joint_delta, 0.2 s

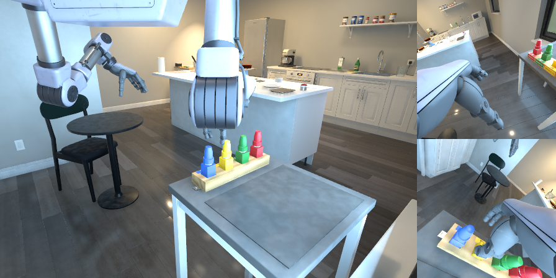R joints -39 1 136 27 -70 -47, 227 -198 1032, 0 0 -100, 71 70 0, 60, tips 15 9 124, 24 84 125, 5 84 125, -11 40 66, -27 38 59. L joints 9 12 114 49 -95 -16, 460 195 1146, -18 -26 -95, -77 64 -3, 96, tips 15 12 123, 26 -105 124, 5 -106 125, -16 -106 122, -40 -102 103. Torso joints 713. Base. Camera -585 -262 1347, 93 10 -37, 11 -99 1

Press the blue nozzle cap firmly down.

R542620494556510595501t500500500i500501500m500500500r500500500l500500499 L500501500500500500500 B500500500
